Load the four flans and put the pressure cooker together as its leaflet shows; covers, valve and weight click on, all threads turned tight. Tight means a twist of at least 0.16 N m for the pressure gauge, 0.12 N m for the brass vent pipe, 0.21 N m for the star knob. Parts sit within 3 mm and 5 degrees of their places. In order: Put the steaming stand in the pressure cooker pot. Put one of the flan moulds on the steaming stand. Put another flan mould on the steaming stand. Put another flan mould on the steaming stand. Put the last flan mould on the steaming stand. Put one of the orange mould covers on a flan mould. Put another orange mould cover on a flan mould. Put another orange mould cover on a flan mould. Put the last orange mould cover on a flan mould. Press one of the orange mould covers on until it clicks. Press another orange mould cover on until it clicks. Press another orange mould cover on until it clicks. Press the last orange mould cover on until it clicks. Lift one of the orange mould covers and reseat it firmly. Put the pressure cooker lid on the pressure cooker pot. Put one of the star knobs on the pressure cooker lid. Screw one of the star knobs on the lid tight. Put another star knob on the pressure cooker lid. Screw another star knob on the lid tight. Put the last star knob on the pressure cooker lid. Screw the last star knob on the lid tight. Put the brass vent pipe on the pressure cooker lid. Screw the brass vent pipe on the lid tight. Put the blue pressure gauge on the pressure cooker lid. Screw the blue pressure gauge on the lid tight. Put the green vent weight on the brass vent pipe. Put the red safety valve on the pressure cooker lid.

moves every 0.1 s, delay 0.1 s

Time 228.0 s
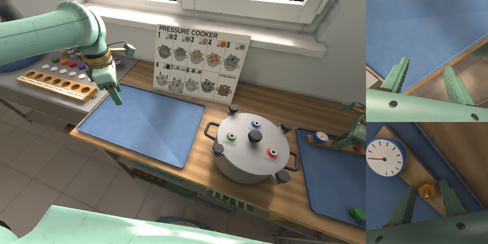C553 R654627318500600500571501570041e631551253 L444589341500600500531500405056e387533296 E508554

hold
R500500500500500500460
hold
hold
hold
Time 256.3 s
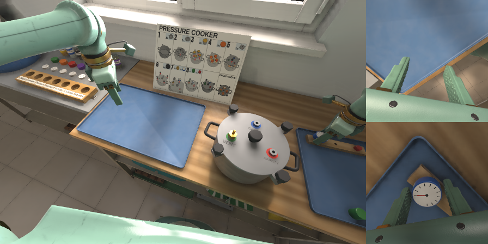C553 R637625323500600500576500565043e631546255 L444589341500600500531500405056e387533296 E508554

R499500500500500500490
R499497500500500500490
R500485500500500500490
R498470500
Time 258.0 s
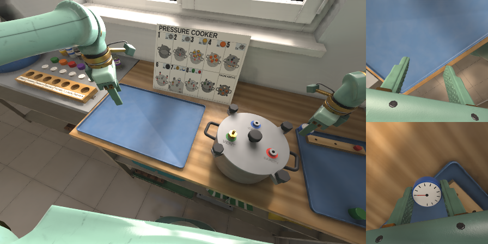C553 R617615326500600500576500565043e630543257 L444589341500600500531500405056e386533296 E508554

B502500458
B502501444
B502501438
B502500438
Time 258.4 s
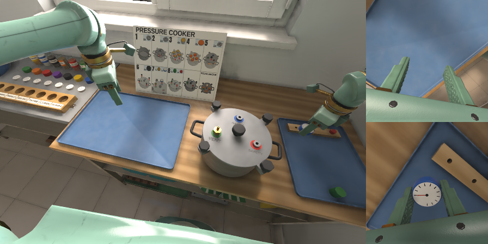C553 R617615326500600500576500565043e629543259 L444589341500600500531500405056e384533293 E508554

B501500443
B501500454
B501500470
B500500487
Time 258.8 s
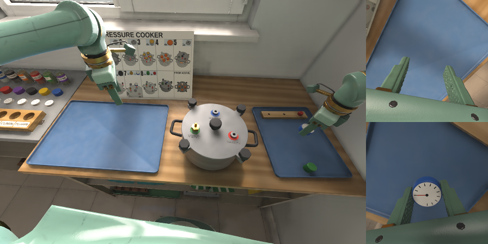C553 R617615326500600501576500565043e630543258 L444589341500600500531500405056e385533295 E508554

hold
hold
hold
R498498500500498500500
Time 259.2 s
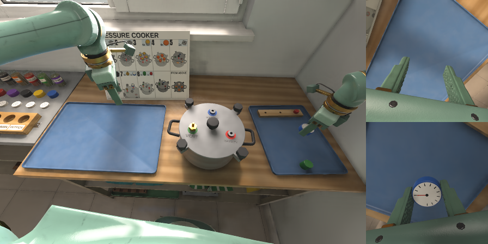C553 R617615326500600500576500565043e631543256 L444589341500600500531500405056e387533296 E508554

R486492502500489500500
R472485505500478500500
R458478507500468500500
R449474508500461500500
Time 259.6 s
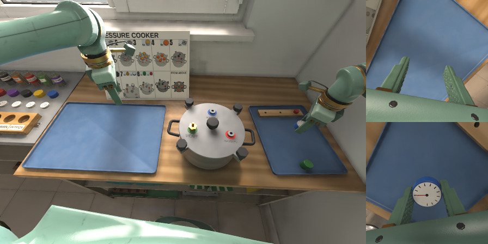C553 R609611327500600500560500580043e630541258 L444589341500600500531500405056e387533296 E508554

R446471509500458500500
R446471510500457500500
R445472510500457500500
R445472509500457501500
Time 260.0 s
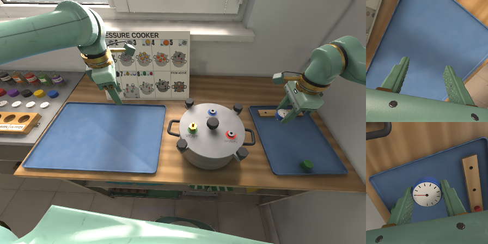C553 R586599332500600500500500600043e624536269 L444589341500600500531500405056e387533296 E508554

R445471509500457501500
R445471510500457500500
R444472510501457500500
R444475510501457501500
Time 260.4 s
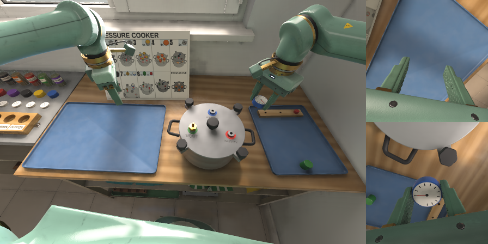C553 R562586336500600500440501580043e612527281 L444589341500600500531500405056e387533296 E508554

R443479510500457501500
R443486510500457500500
R446501509501458501500
R454517508501461501500
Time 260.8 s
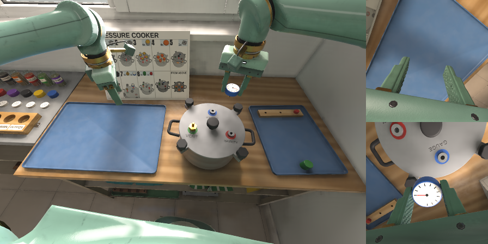C553 R537579341501600499404501527043e593520292 L444589341500600500531500405056e387533296 E508554

R473526505501469501500
R489525502501478501500
R499516500501489501500
hold
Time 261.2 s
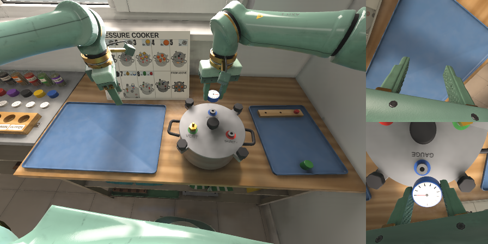C553 R527589343500600499401500486043e582524297 L444589341500600500531500405056e387533296 E508554

R501500499500499500500
hold
hold
hold
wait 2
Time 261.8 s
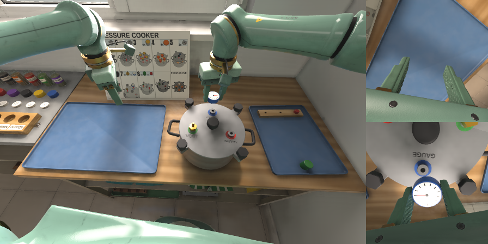C553 R527590343500600500401500484043e583525297 L444589341500600500531500405056e387533296 E508554

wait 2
R504506490
R506513482
R505512486
R502508495
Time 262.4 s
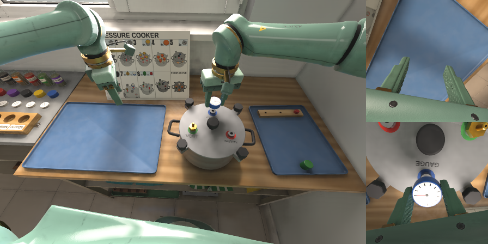C553 R529593338500600500401500484043e586526297 L444589341500600500531500405056e387533296 E508554

R500507499
R500506499
R501503499
R501502499
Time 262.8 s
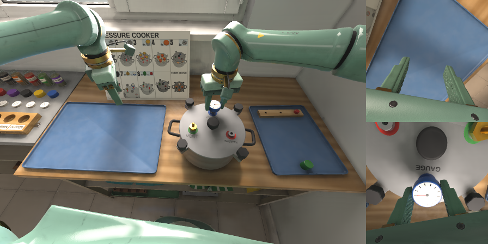C553 R529596338500600500401500484043e587528296 L444589341500600500531500405056e387533296 E508554

hold
hold
R501502499500524500500
R501502499500548500500
R501502499499556500500
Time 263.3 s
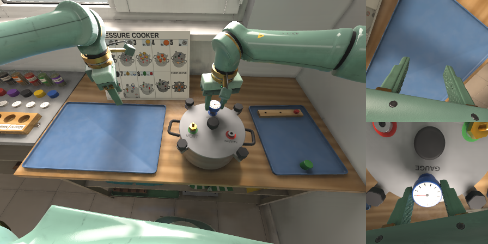C553 R529596338500600500400500497043e587529297 L444589341500600500531500405056e387533296 E508554

R501502499499557500500e502513500
R501502499499557500500
R501502499498558500500
R501501499498557500500
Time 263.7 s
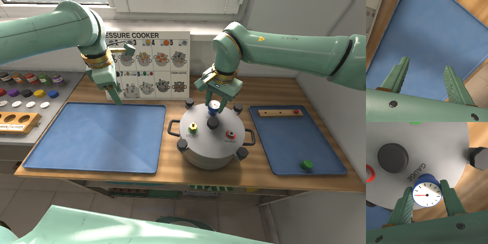C553 R529596338500600501431499573043e588533296 L444589341500600500531500405056e387533296 E508554

R501501500498557500500
R501501500498557500500e500513500
R501501500498557500500
R502501500497557500500
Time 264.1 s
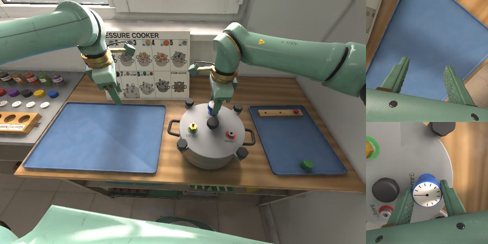C553 R529596338500600502509498600043e588537296 L444589341500600500531500405056e387533297 E508554

R502501500497557500500
R502501500498557501500
R502501500498558501500e499516499
R502501500498557501500
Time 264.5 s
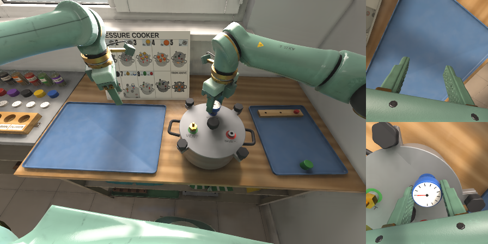C553 R529596338501600501581498559043e588541296 L444589341500600500531500405056e387533296 E508554

R502500500498558501500
R502500500499557501500
R502500500499557501500
R502500500499556501500
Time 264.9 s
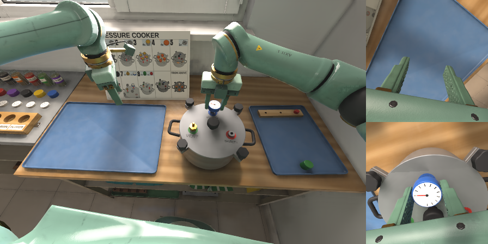C553 R529596338501600500598499478043e587547296 L444589341500600500531500405056e387533296 E508554

R502500500499557501500e501506498
R503500500500558500500e502502499
R503500500500557500500e502501499
R503500500499557500500e502500500
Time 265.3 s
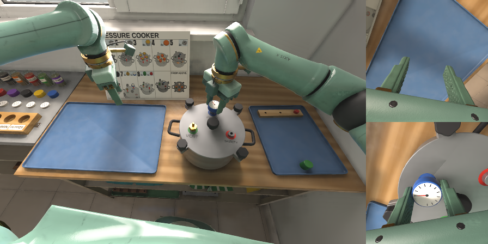C553 R529596338500600500549500413043e587550295 L444589341500600500531500405056e387533296 E508554

R503500500499557500500e501500500
R503500500499557499500e500501500
R503500500498557500500
R502500500498558500500
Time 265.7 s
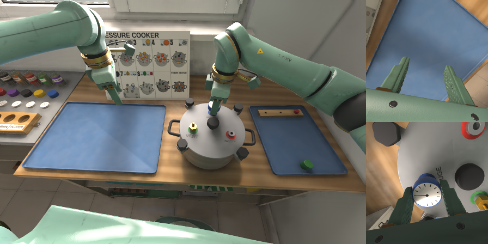C553 R529596338500600501467501406043e587550295 L444589341500600500531500405056e387533296 E508554

R502499500498554500500
R502499500498533501500
R502499500498512501500
R503499500499503501500
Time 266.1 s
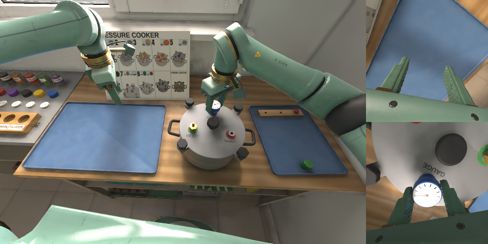C553 R529596338501600501414501449043e586554295 L444589341500600500531500405056e387533296 E508554

hold
hold
R502500500499494501515
R502500500499485501500
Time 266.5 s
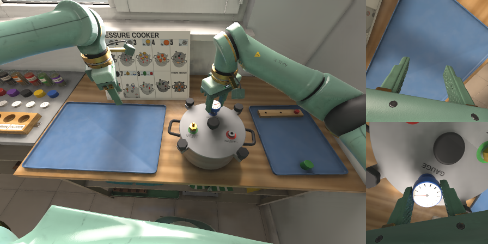C553 R529596338501600501413501450043e586554295 L444589341500600500531500405056e387533296 E508554

R502499499500468501500
R500499500501453501500
R499499500501446501500
R500499500500446500500
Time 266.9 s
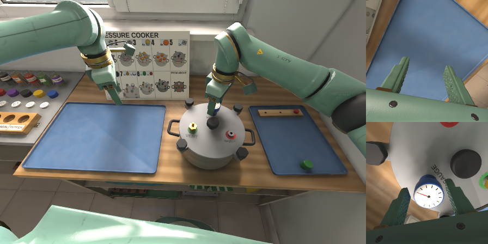C553 R529596338500600500451500413058e587551295 L444589341500600500531500405056e387533296 E508554

R500499499501444500500
R499499499501444500500
R500499499501445500500
R500500500501445500500
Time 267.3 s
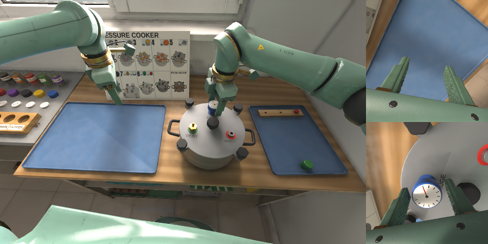C553 R529596338500600500532500405058e588545296 L444589341500600500531500405056e387533296 E508554

R500500500500445501500
R500499500500445501500
R499499499501444500500
R499499499501445500500
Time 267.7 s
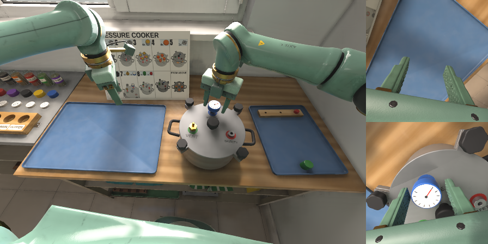C553 R529596338500600500592500460058e588539296 L444589341500600500531500405056e387533296 E508554

R500499499501445501500
R500500499501445501500
R500500499501444500500
R500499500501444500500e499494500
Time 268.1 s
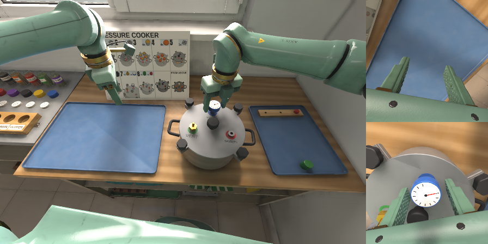C553 R529596338500600500591500542058e588535296 L444589341500600500531500405056e387533296 E508554

R500499500501446501500
R500500499501445501500
R500500499501444500500
R500500499501448500500
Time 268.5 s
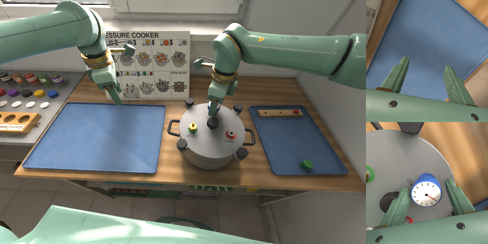C553 R529597338500600500531500595058e587532296 L444589341500600500531500405056e387533296 E508554

R500499500500467500500
hold
hold
hold
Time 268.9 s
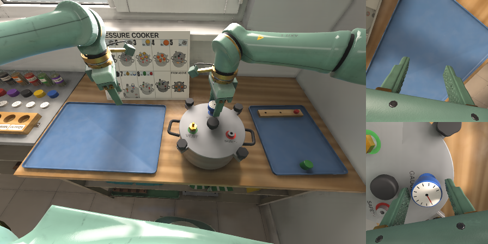C553 R529597338500600500491500600058e587529296 L444589341500600500531500405056e387533296 E508554

R500499499500507500460
R500499499500515500460
R500500499500532500460
R500500499499548500490
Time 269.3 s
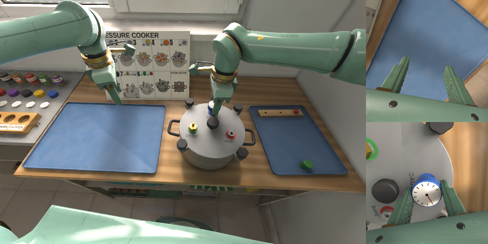C553 R529596338500600500508500600042e587530296 L444589341500600500531500405056e387533296 E508554

R500500499499555500490
R500500500499556500490
R500500500499556500500
R500500500498556500500e500513500
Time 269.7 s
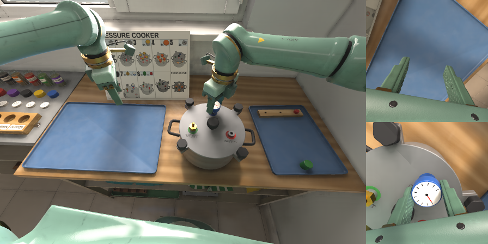C553 R529597338500600501578499563042e588533296 L444589341500600500531500405056e387533297 E508554

R501500500498556500500
R501500500499556501500
R501500500499556501500
R501500501499556501500
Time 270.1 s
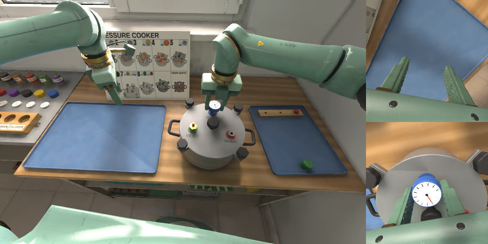C553 R529597338501600501599500484042e588538296 L444589341500600500531500405056e387533296 E508554

R502500501499556500500
R502500501499556500500
R502500500499557500500
R502500500499557500500
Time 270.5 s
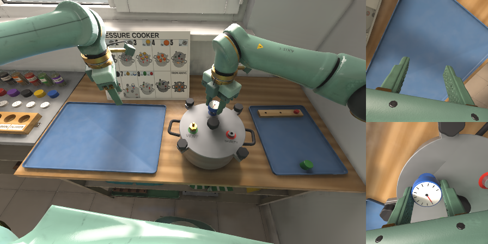C553 R529597338500600500553500415042e588542296 L444589341500600500531500405056e387533296 E508554

R503500500499556500500e498516499
R503500500498556500500
R503500500498556500500
R503500500498556500500
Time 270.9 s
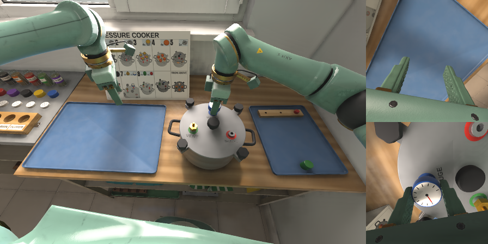C553 R529597338500600501472501404042e587548295 L444589341500600500531500405056e387533296 E508554

R503500500498556500500
R503500499498553501500
R502500499498533501500
R502500499498512501500
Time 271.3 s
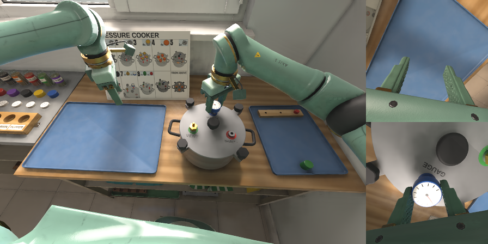C553 R529597338501600502413502451042e586554295 L444589341500600500531500405056e387533296 E508554

hold
hold
R502500499498493501515
R502500499499484501500
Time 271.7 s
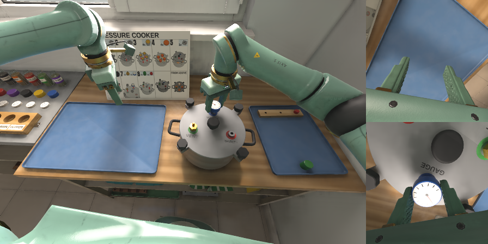C553 R529597338501600501411502454042e586554295 L444589341500600500531500405056e387533296 E508554

R502500499499467501500
R500499499499451501500
R499499499500445501500
R500499499501444501500
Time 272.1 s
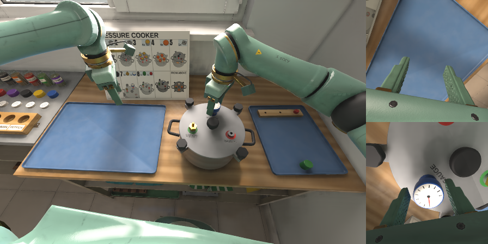C553 R529597338500600500449500414057e586551295 L444589341500600500531500405056e387533296 E508554

R500499499501443500500
R500499499501443500500
R499499499501443500500
R500499500501444500500e501491501
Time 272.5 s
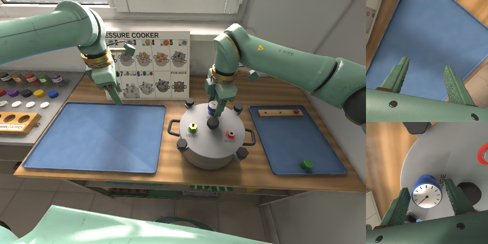C553 R529597338500600500530500405057e588545296 L444589341500600500531500405056e387533296 E508554

R500499500501443500500
R500500499501444501500
R500499499501444501500
R500499499501445500500
